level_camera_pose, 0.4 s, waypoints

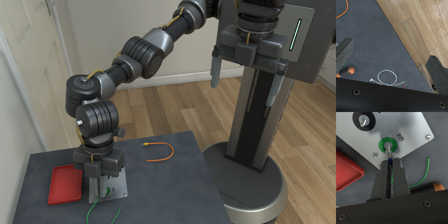R -168 572 394, -7 97 -22, 98 2 -22, 5. L 155 299 451, 0 100 0, 84 0 -54, 110. Camera 603, 0 62 78, 100 -1 0
R458643348493597478598502478005 L539575363500600500584500446110

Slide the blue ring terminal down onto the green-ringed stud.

R458644348493597478597502478000
